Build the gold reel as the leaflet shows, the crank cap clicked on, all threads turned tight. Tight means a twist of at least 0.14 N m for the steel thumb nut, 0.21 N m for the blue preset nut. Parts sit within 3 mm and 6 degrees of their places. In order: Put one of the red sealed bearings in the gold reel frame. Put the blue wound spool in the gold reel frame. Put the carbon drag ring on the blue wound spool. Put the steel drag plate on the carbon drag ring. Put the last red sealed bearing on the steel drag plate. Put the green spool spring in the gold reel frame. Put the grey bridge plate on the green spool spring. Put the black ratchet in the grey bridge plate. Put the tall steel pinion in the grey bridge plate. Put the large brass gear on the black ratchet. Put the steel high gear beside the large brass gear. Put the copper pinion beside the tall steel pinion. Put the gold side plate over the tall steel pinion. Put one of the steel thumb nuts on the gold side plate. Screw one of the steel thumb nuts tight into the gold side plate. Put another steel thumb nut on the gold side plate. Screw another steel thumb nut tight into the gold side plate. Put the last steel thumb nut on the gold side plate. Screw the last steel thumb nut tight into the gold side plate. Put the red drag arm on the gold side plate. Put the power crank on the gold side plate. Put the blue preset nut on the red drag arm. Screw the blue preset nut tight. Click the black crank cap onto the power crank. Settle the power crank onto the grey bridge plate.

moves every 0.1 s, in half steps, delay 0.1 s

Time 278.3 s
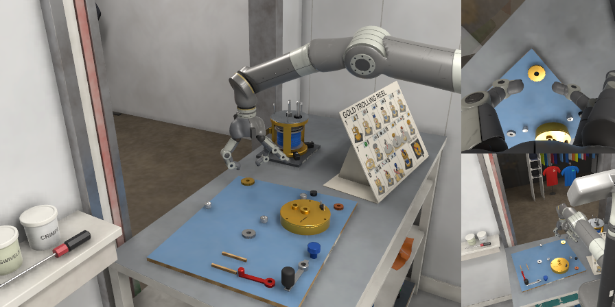C524 R510662581500600500596500529051t500461660i530624657m500536662r470624657e584560524

hold
hold
hold
hold
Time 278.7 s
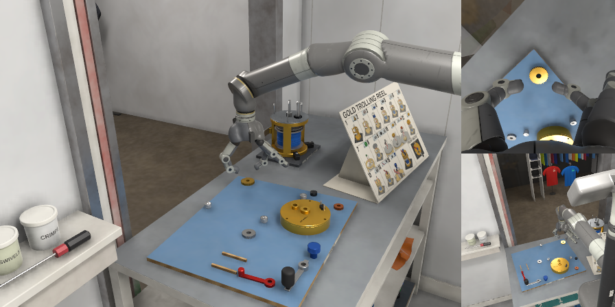C524 R509664581500600500596500529051t500461660i530624657m500536662r470624657e584562524

R502512499
R503524498
R504536500
R501538502
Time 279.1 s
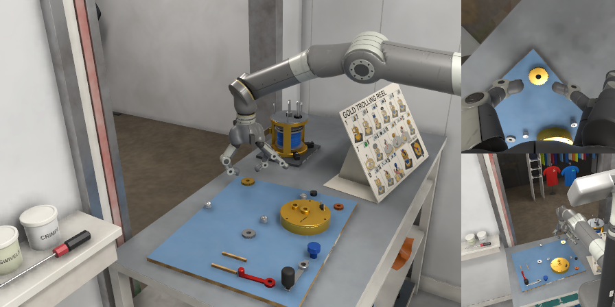C524 R510666580500600500596500529051t500461660i530624657m500536662r470624657e583563524

R500534500
R500524500
hold
hold
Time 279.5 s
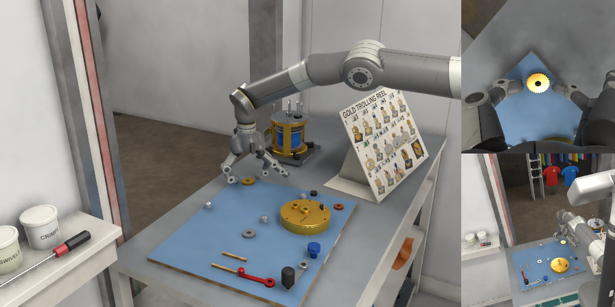C524 R510673580500600500596500529051t500461660i530624657m500536662r470624657e583568525

R500500500
hold
hold
hold
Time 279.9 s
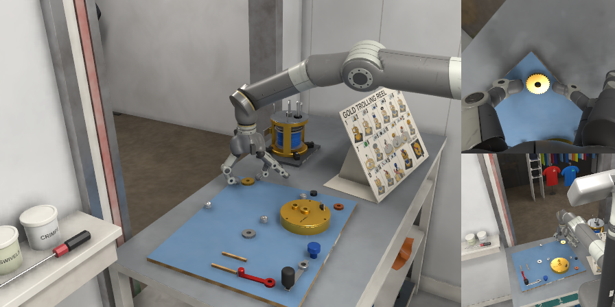C524 R510674581500600500596500529051t500461660i530624657m500536662r470624657e583568525

Rt500506498m500495498
hold
Rt500505498
Rm500494500
Rm500495500
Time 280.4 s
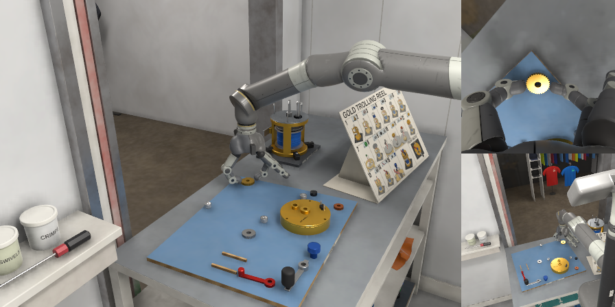C524 R510674581500600500596500529041t500467658i530624657m500531660r470624657e583568525

Rt500505500m500495500
Rt500506500m500495500
Rm500501500
Rt500501499i500499501m500497498
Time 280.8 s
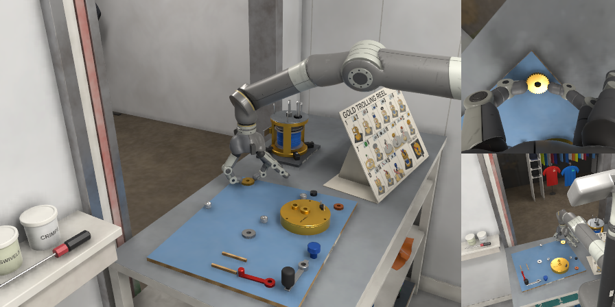C524 R510674581500600500596500529035t500469659i530624657m500527661r470624657e583568525

Rt500502498i500495505m500493497r500497503
Rt500503498i500493506m500490496r500492506
Ri500493506r500491508
R500496500t500505498i500492506r500492506
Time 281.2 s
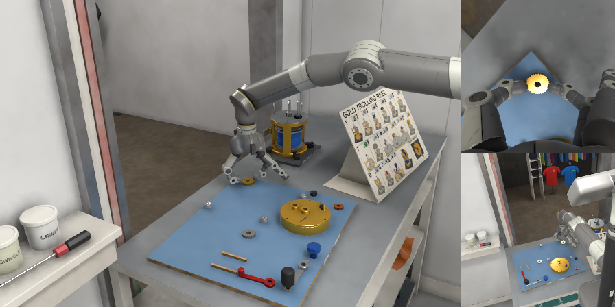C524 R510674581500600500596500529035t500469658i530619662m500527660r470619662e583568525

R500490500i500492506r500492506
R500482500i500492506r500492505
R500474500i500492505r500492505
R500470500i500494504r500492505
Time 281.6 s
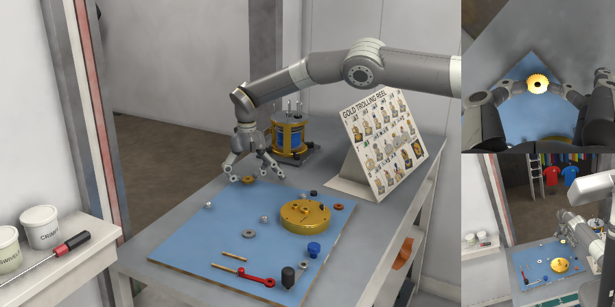C524 R510671581500600500596500529034t500469658i530610669m500527660r470609669e583566525

R500472500r500492505
R500482500i500496502r500493504
R500490500
hold
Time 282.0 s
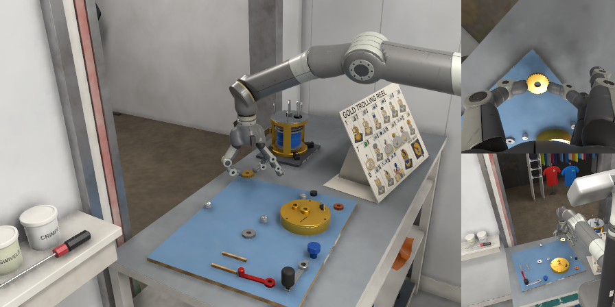C524 R510667581500600500596500529034t500469658i530604673m500527660r470600674e583563524

Ri500497502m500491497r500498501
Ri500496502
R500494500
R500484500i500499500r500499500
R511466507i500499500
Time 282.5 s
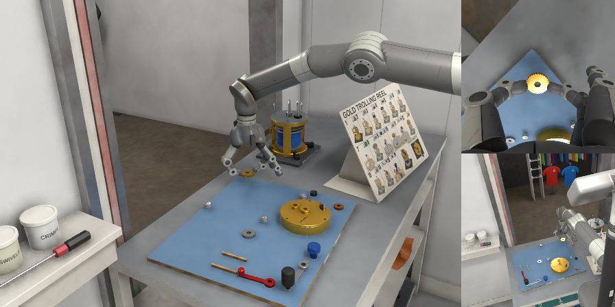C524 R510666581500600500596500529034t500469658i530599675m500527660r470598675e584562524

R528452516i500498501r500499500
R549438527i500497501r500497501
R566432537499500498500
R576428546
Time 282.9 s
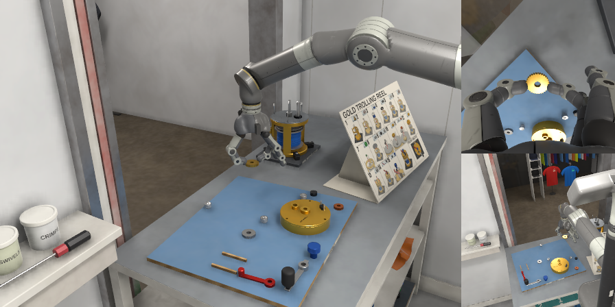C524 R516656584499600500596501529034t500469658i530597676m500527660r470596676e586551524

R580428548499498498500
R579430551
R576432557
R571434565
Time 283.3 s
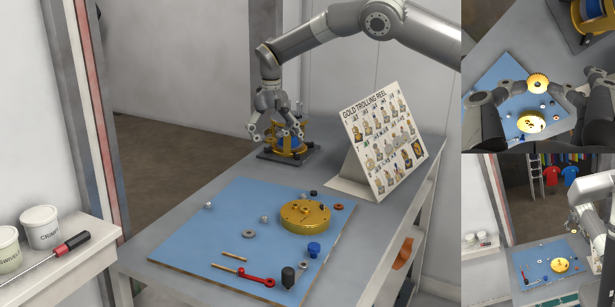C524 R532641595499600500595501530034t500469658i530595676m500527660r470594676e594536526

R566438572499498498500
R559444579
R552448588500498500500
R548452593
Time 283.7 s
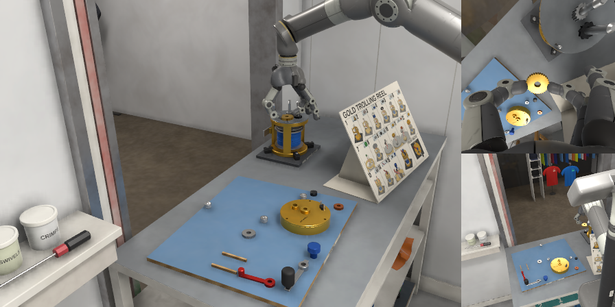C524 R547627611500600500595500531034t500469658i530595676m500527660r470594676e602531534

R544454595500498500500
R540468588
R533488576
R522506552
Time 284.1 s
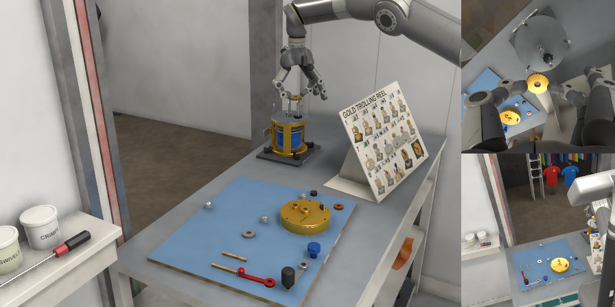C524 R556617631500600500595500532034t500469658i530595676m500527660r470594676e608540548

R509518523
R500518504
hold
hold
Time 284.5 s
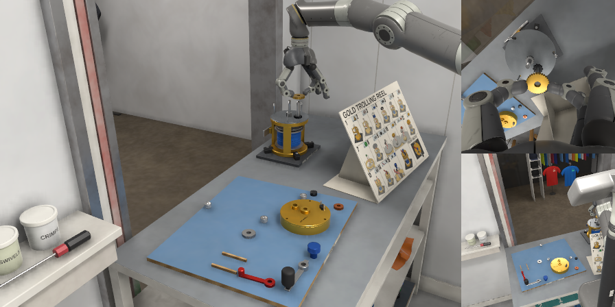C524 R559620638500600499595500532034t500469658i530595676m500527660r470594676e611549554

hold
hold
R502506499
R503514501
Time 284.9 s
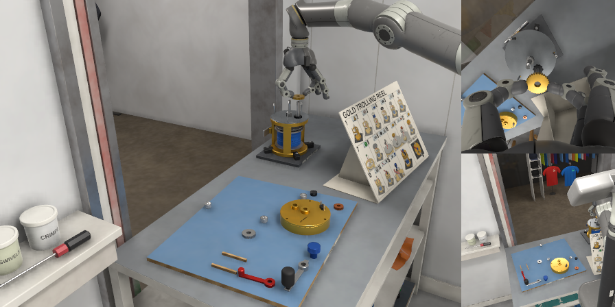C524 R559620638500600500595500532034t500469658i530595676m500527660r470594676e611548554

R501518502
R500520500
R499528498
R500538500
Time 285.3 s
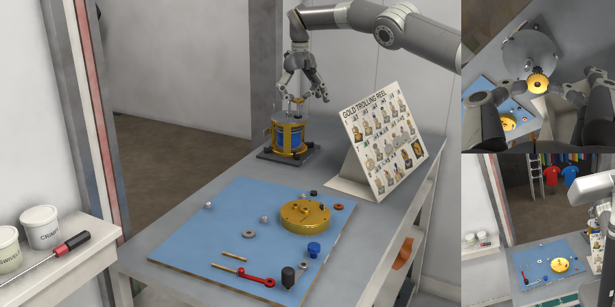C524 R559624638500600500595500532034t500469658i530595676m500527660r470594676e610549554

R500548500
R500548500
R500534500
R500520500
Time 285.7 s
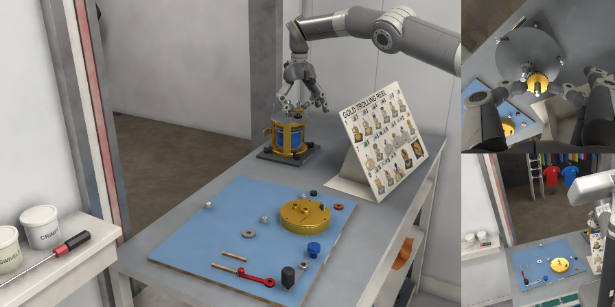C524 R559634638500600499595500532034t500469658i530595676m500527660r470594676e609552554

R500508500
hold
hold
hold
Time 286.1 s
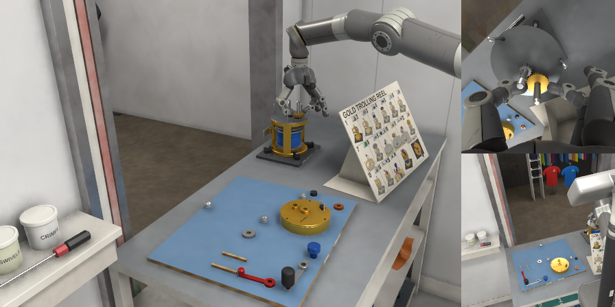C524 R559637638500600500595500532034t500469658i530595676m500527660r470594676e609553554

hold
R500500500t500503499m500496499
Rt500500499m500499500
Rt500498500m500502500
Rt500497500m500503500
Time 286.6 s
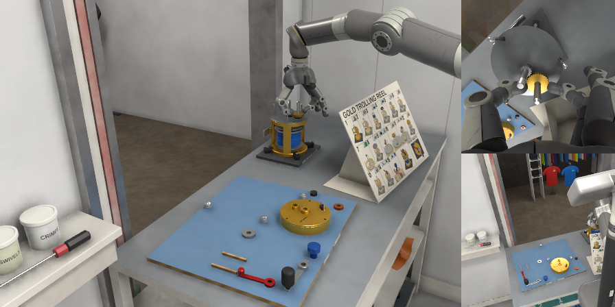C524 R559637638500600500595500532035t500469658i530595676m500527661r470594676e609553554

Rt500495500i500504498m500506500r500504498
Rt500497500i500515492r500516492
Ri500520489m500503499r500517491
Ri500519488r500516490
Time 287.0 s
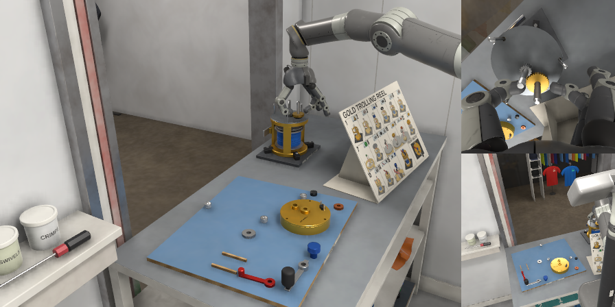C524 R559637638500600500595500532044t500465658i530605671m500532661r470605672e609553554

R500492500i500513490r500513490
R500480500i500506495r500512490
R499458498i500505496r500509493
R500432496500498500500i500508493
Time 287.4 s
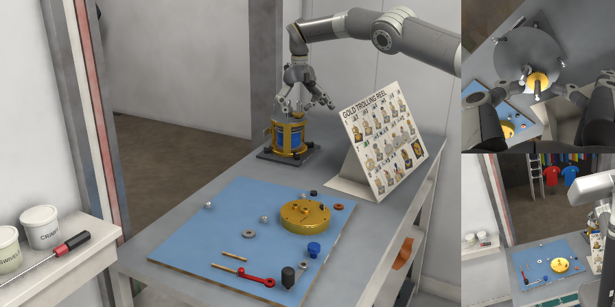C524 R559634638500600500595500532045t500465658i530619662m500533660r470621660e609552554

R490432476500492500500i500505496r500502498
R476464440500484500500
R463496410499478498500r500501499
R458516397501476497500i500501499r500503497
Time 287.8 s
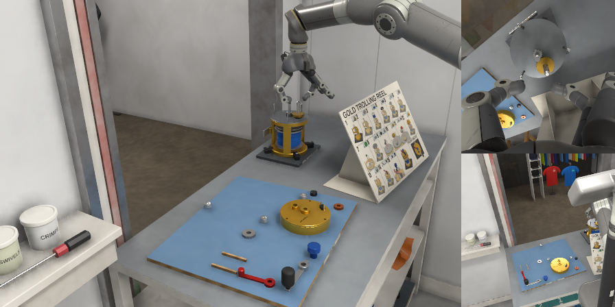C524 R556623629499600500592501540045t500465658i530624658m500533660r470621660e608541548

R457528393502474499500r500503497
R455534389500474500500r500504496
R454534390497474499500
R455536392499472498500
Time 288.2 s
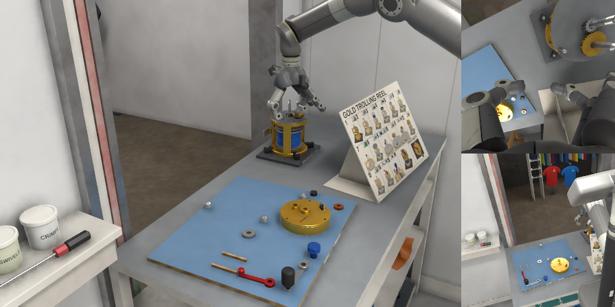C524 R546630605500600500582500557045t500465658i530625657m500533660r470621661e603528533

R456536391500472500500
R455534389500474500500
R455534389500474500500
R454534390500474500500
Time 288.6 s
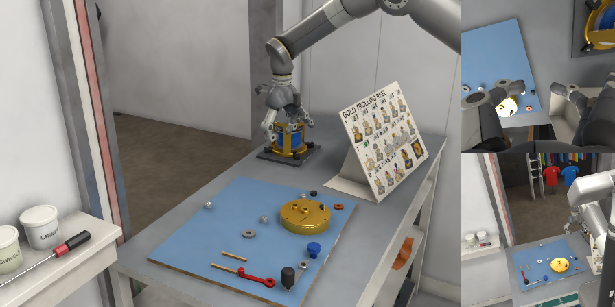C524 R537637581500600500568500573045t500465658i530625657m500533660r470621660e600523521

R455534392500474500500
R456534391498472501500
R456536391497472499500
R455536392500474500500e481510465
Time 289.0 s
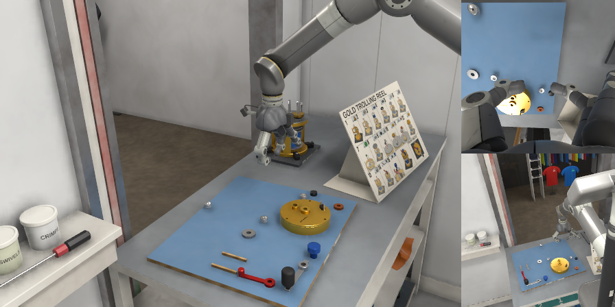C524 R527645556500600500551500586045t500465658i530625657m500533660r470621660e596522510

R455536392500474500500e480512463
R456534391500472500500
R455534389500472500500
R455534389500474500500
